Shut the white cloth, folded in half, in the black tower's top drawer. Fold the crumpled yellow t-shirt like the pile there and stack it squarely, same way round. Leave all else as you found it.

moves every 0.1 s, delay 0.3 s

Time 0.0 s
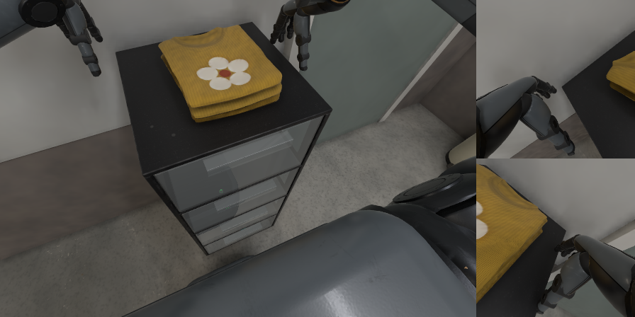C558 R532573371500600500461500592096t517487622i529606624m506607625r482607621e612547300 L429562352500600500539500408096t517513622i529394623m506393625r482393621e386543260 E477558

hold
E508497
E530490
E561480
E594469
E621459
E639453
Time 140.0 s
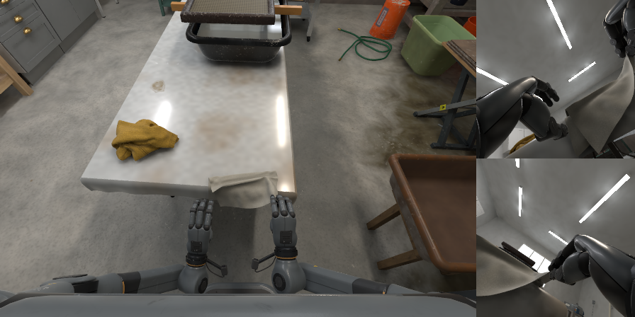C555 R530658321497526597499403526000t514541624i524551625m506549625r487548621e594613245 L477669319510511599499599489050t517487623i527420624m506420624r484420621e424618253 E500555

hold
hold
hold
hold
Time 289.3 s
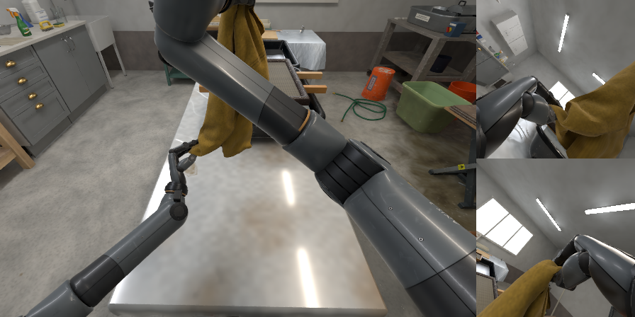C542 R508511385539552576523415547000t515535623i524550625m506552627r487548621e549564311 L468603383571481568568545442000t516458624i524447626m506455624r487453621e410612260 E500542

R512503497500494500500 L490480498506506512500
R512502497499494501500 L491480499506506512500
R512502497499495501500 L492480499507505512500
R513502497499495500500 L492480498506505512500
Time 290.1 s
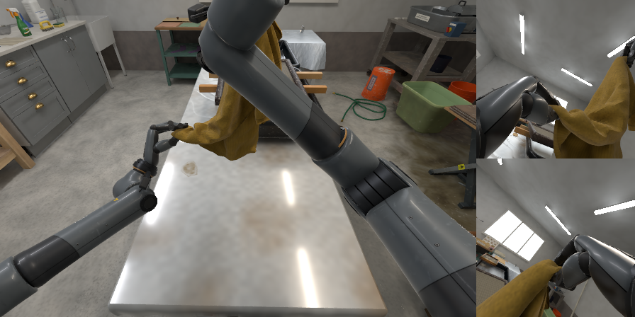C542 R518514383525554581515416551000t515535623i524550625m506552627r487548621e562572309 L461587381584500554536575444000t516457624i524446626m506454624r487453621e392594264 E500542

R512503497500495500500 L496477498503499511500e488481497
R512504497500496501500 L497477498500493511500
R513503497499496501500 L498477497499491511500
R512503497499496500500 L501476496499492511500i498526487
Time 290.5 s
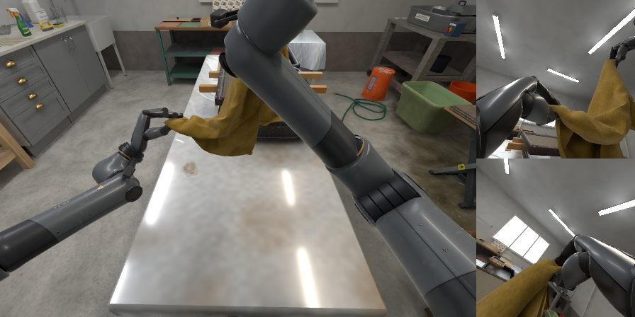C542 R523515382518554582511416553000t515535623i524550625m506552627r487548621e568576307 L459577380585511551520584449000t516457624i524446626m506454624r487453621e387584265 E500542

R510504498500496500500 L504477495499494509500e536560487
R509503499500497500500 L500481497499494508500e555571492
R509504499499497500500 L494485499499492508500e553551499
R509504498500497500500 L496480499499491509500e542530507
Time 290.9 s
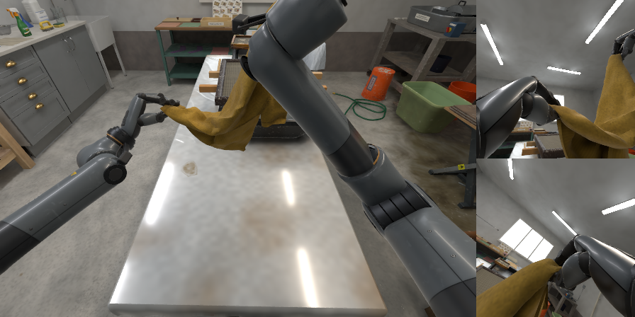C542 R528517382513555582508417554000t515535623i524550625m506552627r487548621e572580305 L459567379576524560512585449000t516457624i524446626m506454624r487453621e392597259 E500542

R511505497500496500500 L498476498499490510500
R512505497499496500500 L499474498499490511500
R512506497499496500500e514507492 L500473498499490511500t507464479
R512506497500496500500 L500473498499490511500
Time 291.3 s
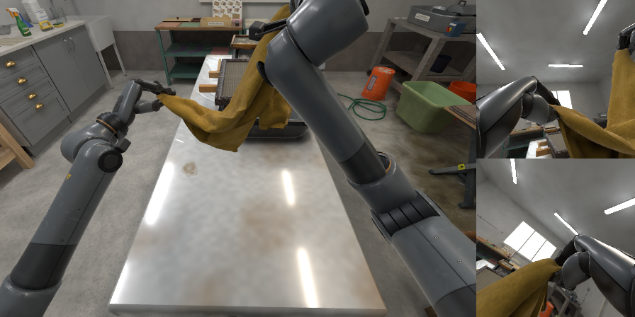C542 R532519381509556583505417555000t515535623i524550625m506552627r487548621e576583302 L456560379564535569507586449000t516456623i524446626m506454624r487453621e411613261 E500542

R512507498500496500500 L500473498498490511500
R512507498499496501500 L500472498498490511500
R512507497499496500500 L501473498499490511500
R512506497500496500500 L501472498499491511500
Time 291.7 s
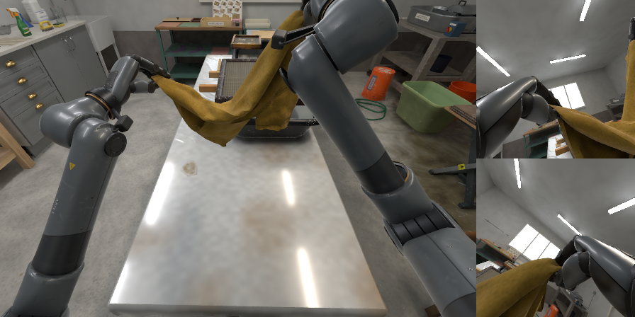C542 R537522380504556583502417556000t515535623i524550625m506552627r487548621e582586298 L455548378546547576501585447000t516455623i524445626m506455624r487453621e417612270 E500542

R511507497500496500500 L501472498499491511500
R510506497500496500500 L501474498499491510500
R509506498500497500500 L502478498499492508500
R507504499500497500500 L501483499499494507500
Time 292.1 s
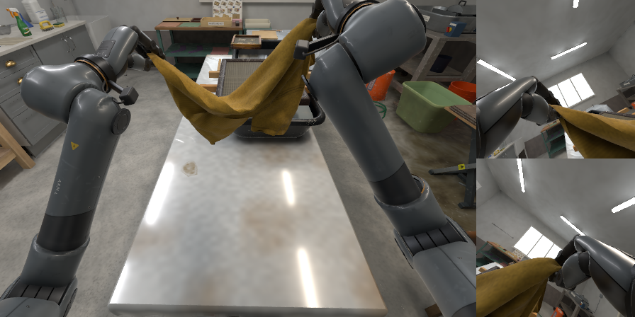C542 R542525379498557582499418557000t515535623i524550625m506552627r487548621e586590294 L454537378526554580495584445000t516455623i524444626m506455624r487453621e417604280 E500542

R505503499499498500500 L501488500499496505500
R503502499 L500493500500498503500
hold
hold
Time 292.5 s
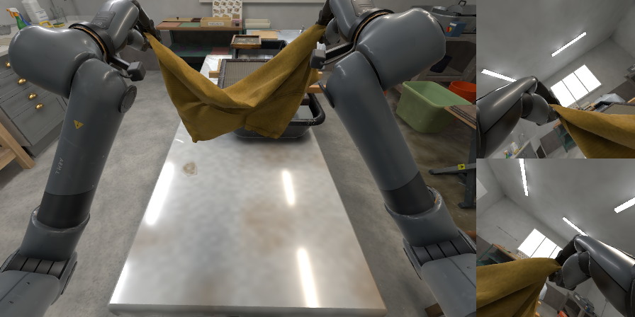C542 R545527378495557582496418557000t515536623i524550625m506552627r487548621e589592291 L454529377513557581492582443000t516455623i524444626m506455624r487453621e416597287 E500542

R500499500
hold
hold
hold
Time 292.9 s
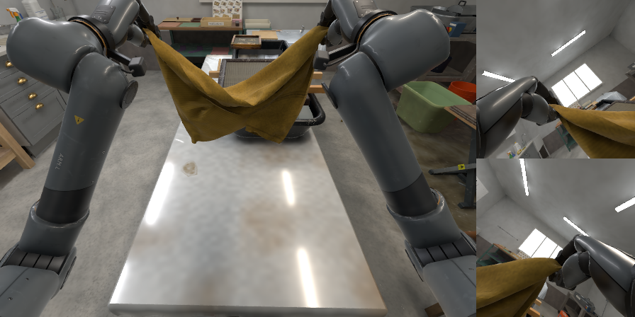C542 R545527378495557582496418557000t514536623i524550625m506552627r487548621e589592291 L454528377512557581491582443000t516455623i524444626m506455624r487453621e416597288 E500542

hold
hold
hold
hold
hold
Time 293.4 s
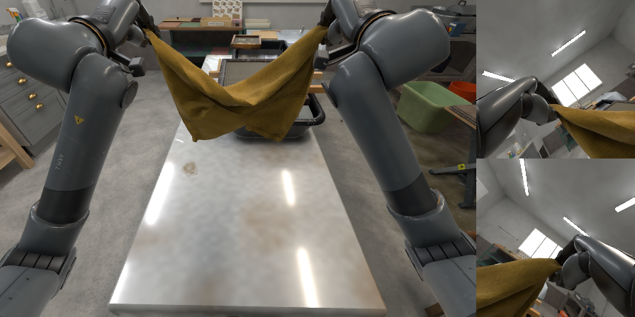C542 R545527378495558582496418557000t514535623i524550625m506552626r487548621e589592291 L454528377512557581491582444000t516455623i524444626m506455624r487453621e416597288 E500542

hold
hold
hold
hold
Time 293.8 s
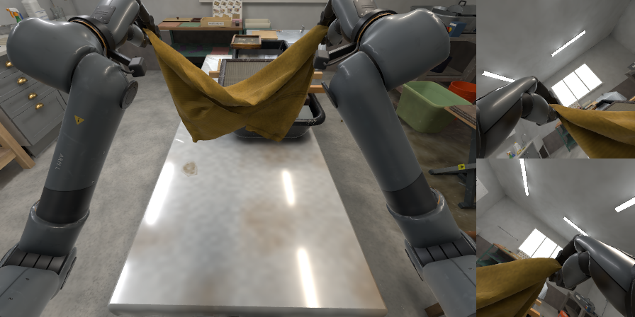C542 R545527378495558582496418557000t514536623i524550625m506552626r487548621e589592291 L454529377512557581491582443000t516455623i524444626m506455624r487453621e416597288 E500542

hold
hold
hold
hold
hold
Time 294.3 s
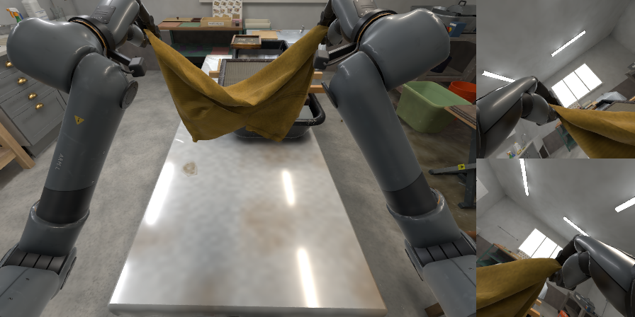C542 R545527378495558582496418557000t514536623i524550625m506552626r487548621e589592291 L454528377512557581491582444000t516454623i524444626m506455624r487453621e416597288 E500542

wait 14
R498505500499499500500 L503498500
R495511500497498500500 L506496500
R493518500496498500500 L509494500500501500500
R492523500495497499500 L510492500
R490526500493496499500 L512490500501501500500
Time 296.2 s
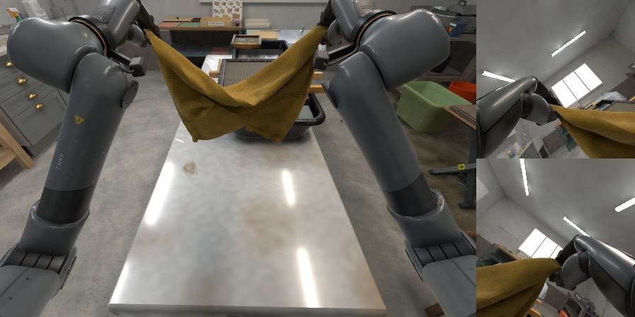C542 R544529378494559581496419558000t514536623i524550625m506552626r487548621e589593290 L455528377512557581491582443000t516454623i524444626m506455624r487453621e417596289 E500542

R488529500492496499500e502506493 L515489499501502500500
R488532501492496498500 L516490500501502499500
R488532501492496498500 L515489500501502499500
R488532501492496499500 L515489500
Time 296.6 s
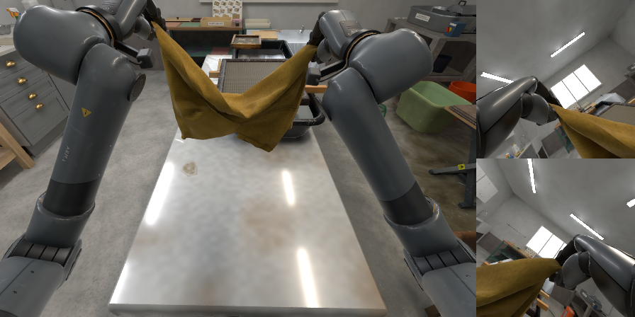C542 R540539378491565575492424565000t514536623i524550625m506552626r487548621e589597287 L460524378513557581490583444000t516454623i524444626m506455624r487453621e419593292 E500542

R487531501492495499500 L515489500501501500500
R487532500492495499500 L515489500502502500500
R488531500492496499500 L515489500
R488531501493496499500 L516489499501501500500
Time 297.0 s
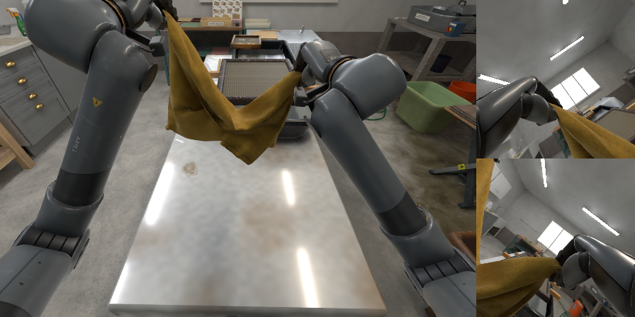C542 R535554378489574566486433573000t514536623i524550625m506552626r487548621e589600284 L467520378516556582490583445000t516454623i524444626m506456624r487453621e423590296 E500542

R488531501493496499500 L516489499501502499500
R489528501493496499500 L513490500
R490524500494496499500 L511491500501501500500
R492519500495497499500 L509494500501501500500
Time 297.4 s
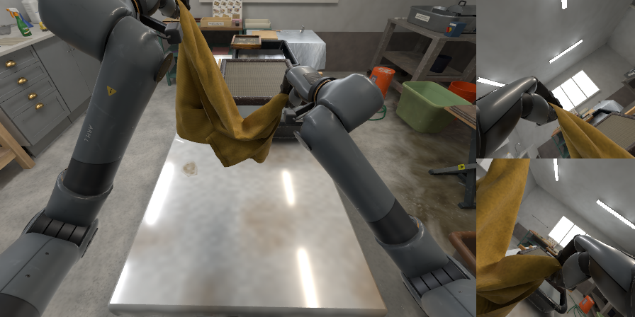C542 R529568378486581557480442579000t514536623i524550625m506551626r487548621e588603282 L474515378517554582489584447000t516454623i524444626m506455624r487453621e426587300 E500542

R495514500496498499500 L507495500
R497507500
L501499499
hold
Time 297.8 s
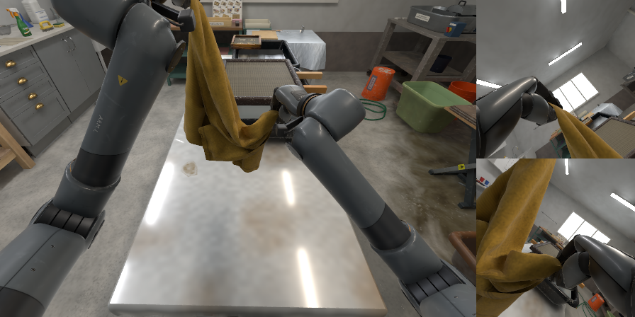C542 R525578378485586549475449582000t514536623i524550625m506551626r487548621e587604281 L479512378519553582488585448000t516454623i524444626m506455624r487453621e429584302 E500542

hold
Ri498477488
R500500500t506527488i499487494m500494495r499508501
Rt503500498i501512501m500516500r498521502
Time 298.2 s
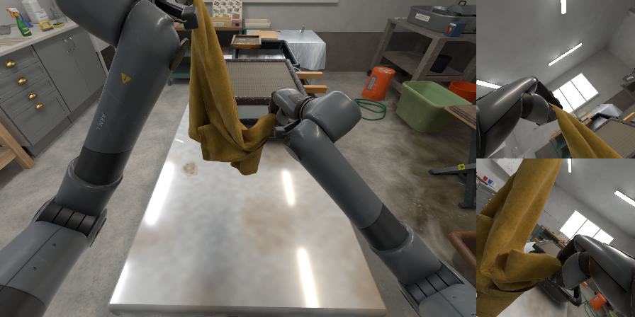C542 R525580378485587548474450583000t514536623i524550625m506551626r487548621e587604281 L479511378519553583488585448000t516454623i524444626m506455624r487453621e429584302 E500542

Rt503477501i503529501m500526500r497529501
Rt503471501i503530500m500529499r497530499
Rt501473501i502522499r498518498
Rt500489500i501512499m500510499
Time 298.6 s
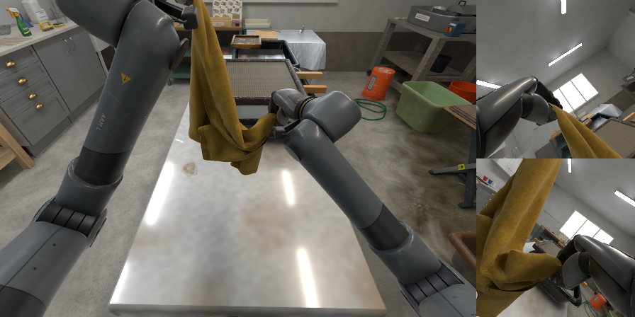C542 R525580378485586548474450583003t515537622i524555625m506558625r486560623e587604281 L479511378519553583488585448000t516454623i524444626m506455624r487453621e429584302 E500542

Ri500505500
Rt500501500i500502500
hold
hold
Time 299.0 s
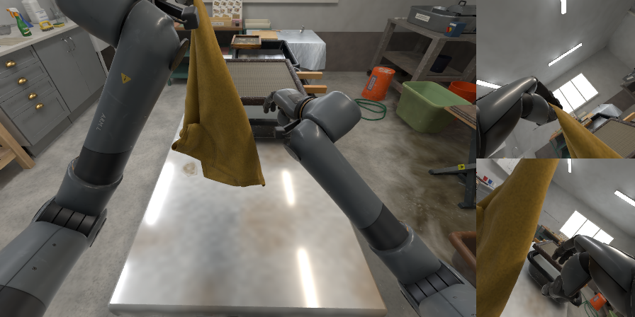C542 R525580378485586548474450583058t517509624i527582625m506583625r484583621e587604281 L479511378519553583488585448000t516454623i524444626m506455624r487453621e429584302 E500542

hold
hold
hold
hold
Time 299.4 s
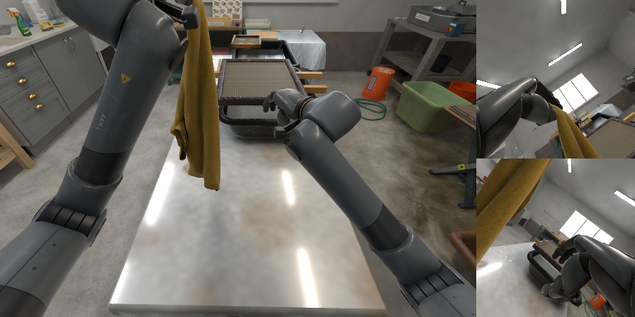C542 R525580378485586548474450583057t517510624i527583625m506584625r484583621e587604281 L479511378519553583488585448000t516454623i524444626m506455624r487453621e429584302 E500542

hold
hold
hold
hold
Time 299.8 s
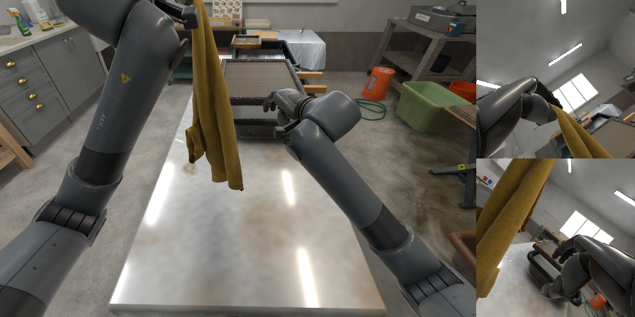C542 R525580378485586548474450583057t517510624i527583625m506584625r484583621e587604281 L479511378519553583488585448000t516454623i524444626m506455624r487453621e429584302 E500542

hold
R504501496501500500500
R508501492502500501500
R513502487504499501500
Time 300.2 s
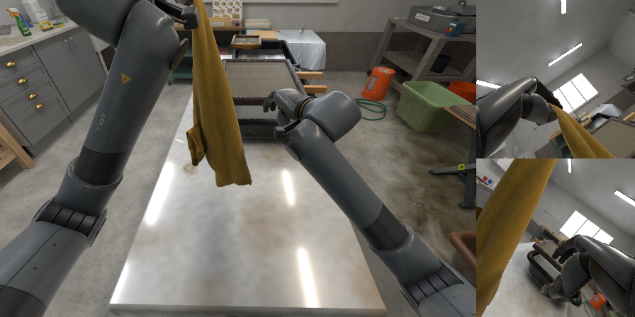C542 R525580378485586548474450583057t517510624i527583625m506584625r484583621e587604281 L479511378519553583488585448000t516454623i524444626m506455624r487453621e429584302 E500542

R517503484505498501500
R520504481505498502500e518508470
R522505479505498502500e519508466
R523506479506498502500e517508462
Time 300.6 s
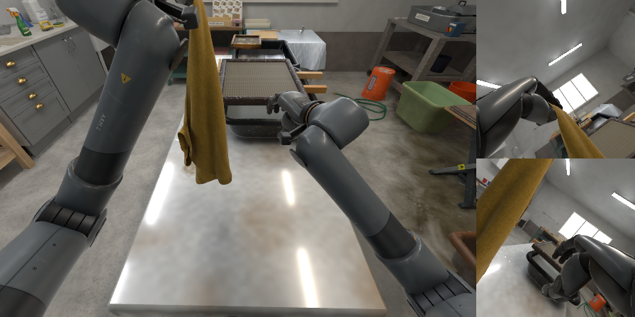C542 R529580374483584551474446580057t517510624i527583625m506584625r484583621e591607273 L479511378519553583488585448000t516454623i524444626m506455624r487453621e429584302 E500542

R522505479506498502500
R522505478506498502500
R522505478506498501500
R520504481505499501500
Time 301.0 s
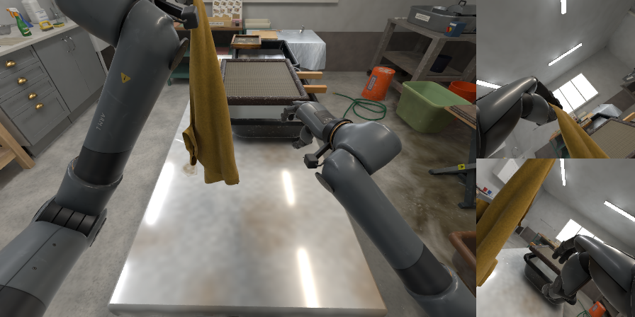C542 R538582366479579558474438574057t517510624i527583625m506584625r484583621e599610257 L479511378519553582488585448000t516454623i524444626m506455624r487453621e429584302 E500542

R518504484505499501500
R514503487504499501500
R509502491502499501500
R504501495
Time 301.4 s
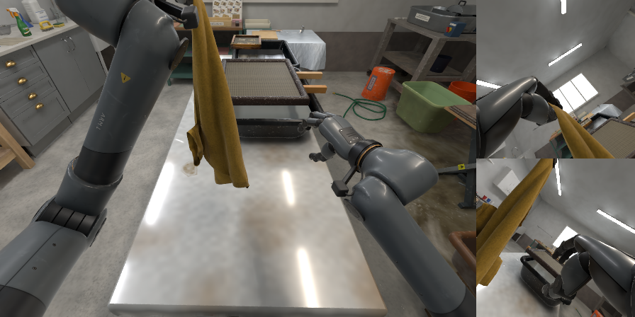C542 R547584357476573564474432568057t517510624i527583625m506584625r484583621e603611241 L479511378519553583488585448000t516454623i524444626m506455624r487453621e429584302 E500542

hold
R500501500500500500500
hold
hold
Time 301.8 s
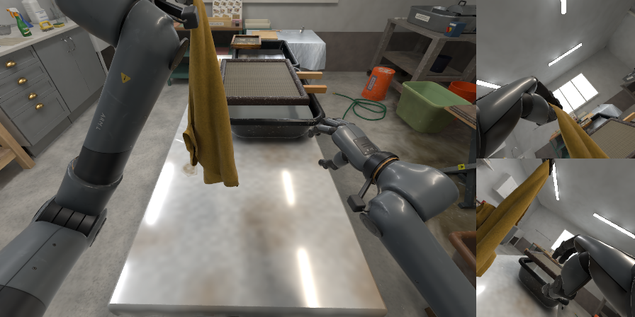C542 R551584354474571566474429566057t517510624i527583625m506584625r484583621e604610236 L479511378519553583488585448000t516454623i524444626m506455624r487453621e429584302 E500542

hold
hold
hold
hold
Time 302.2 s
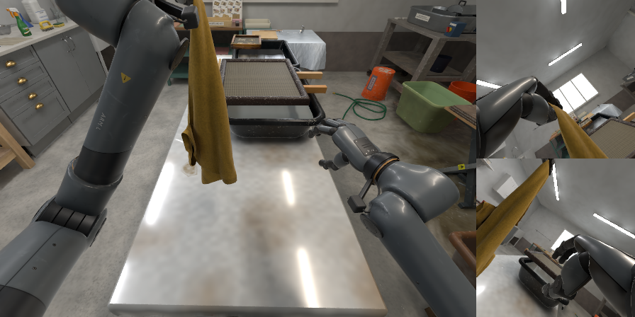C542 R551585354474571566474429566057t517510624i527583625m506584625r484583621e604610235 L479511378519553583488585448000t516454623i524444626m506455624r487453621e429584302 E500542

hold
hold
hold
hold
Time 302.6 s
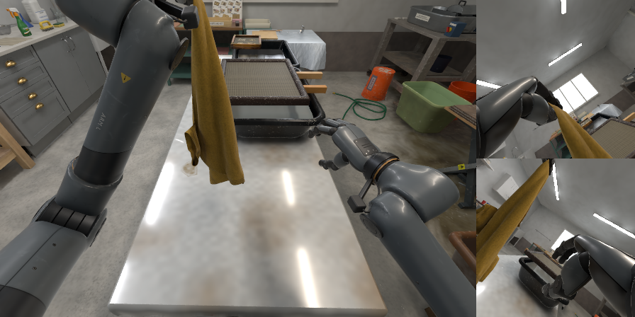C542 R551585354474571566474429566057t517510624i527583625m506584625r484583621e604610235 L479511378519553583488585448000t516454623i524444626m506455624r487453621e429584302 E500542

hold
hold
hold
hold
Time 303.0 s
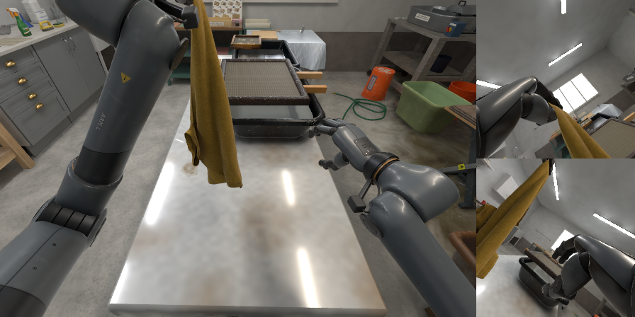C542 R551585354474571566474429566057t517510624i527583625m506584625r484583621e604610235 L479511378519553583488585448000t516454623i524444626m506455624r487453621e429584302 E500542

hold
hold
hold
hold
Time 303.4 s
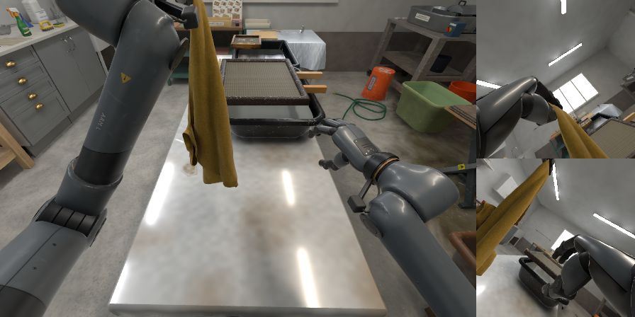C542 R551585354474571566474429566057t517510624i527583625m506584625r484583621e604610235 L479511378519553583488585448000t516454623i524444626m506455624r487453621e429584302 E500542

hold
hold
hold
hold
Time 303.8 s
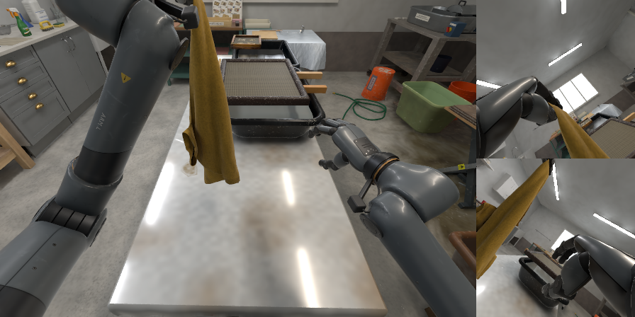C542 R551585354474571566474429566057t517510624i527583625m506584625r484583621e604610235 L479511378519553583488585448000t516454623i524444626m506455624r487453621e429584302 E500542

hold
hold
hold
hold
